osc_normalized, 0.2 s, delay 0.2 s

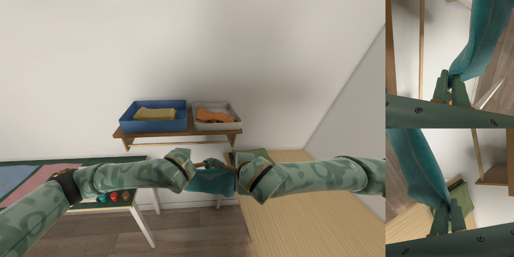R 429 -153 1102, 69 -6 -72, 72 -7 69, 7. L 450 30 1099, 69 -5 -73, -72 7 -69, 9. Base. Head 0 34. Camera 127 1 1487, 83 0 -56, 0 -100 0

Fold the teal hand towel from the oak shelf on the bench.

[0.000, 0.000, 0.000, 0.000, 0.000, 0.000, 0.88, 0.000, 0.000, 0.000, 0.000, 0.000, 0.000, 0.90, -0.011, -0.005, -0.146, 0.000, 0.000]
